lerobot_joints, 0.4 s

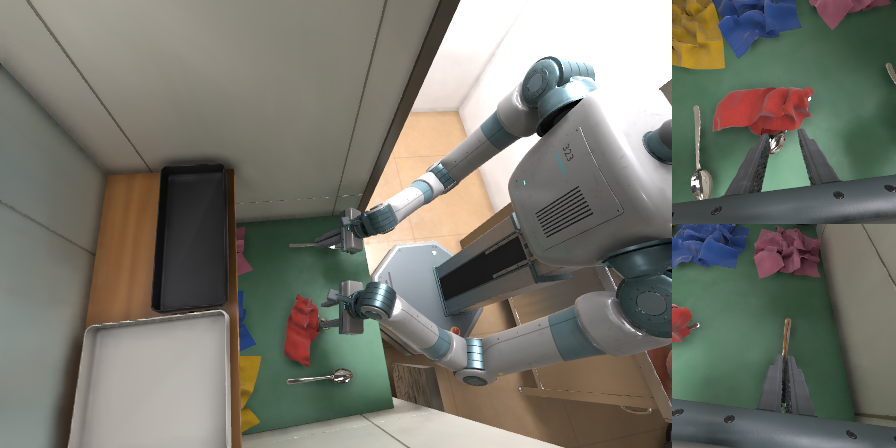R joints 7 6 -31 110 -15 -82 37, 582 -105 836, 61 -6 -79, -11 -99 0, 6. L joints 19 11 -27 109 11 -99 22, 593 127 871, 37 -6 -93, -16 -99 0, 44. Torso joints 848. Base. Camera 696 257 1850, -16 -38 -91, -98 13 12
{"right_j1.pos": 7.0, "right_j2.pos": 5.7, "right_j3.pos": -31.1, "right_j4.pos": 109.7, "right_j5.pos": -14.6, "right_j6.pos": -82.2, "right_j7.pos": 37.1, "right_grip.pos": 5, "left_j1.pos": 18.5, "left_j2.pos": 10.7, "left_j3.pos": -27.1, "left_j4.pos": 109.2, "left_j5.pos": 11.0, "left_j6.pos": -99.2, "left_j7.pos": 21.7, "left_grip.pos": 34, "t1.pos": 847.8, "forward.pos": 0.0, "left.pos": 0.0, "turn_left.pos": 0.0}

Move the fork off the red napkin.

{"right_j1.pos": 6.6, "right_j2.pos": 6.3, "right_j3.pos": -30.7, "right_j4.pos": 107.9, "right_j5.pos": -14.2, "right_j6.pos": -79.7, "right_j7.pos": 37.4, "right_grip.pos": 0, "left_j1.pos": 17.5, "left_j2.pos": 17.3, "left_j3.pos": -26.8, "left_j4.pos": 111.6, "left_j5.pos": 21.8, "left_j6.pos": -95.8, "left_j7.pos": 9.9, "left_grip.pos": 37, "t1.pos": 847.9, "forward.pos": 0.0, "left.pos": 0.0, "turn_left.pos": 0.0}
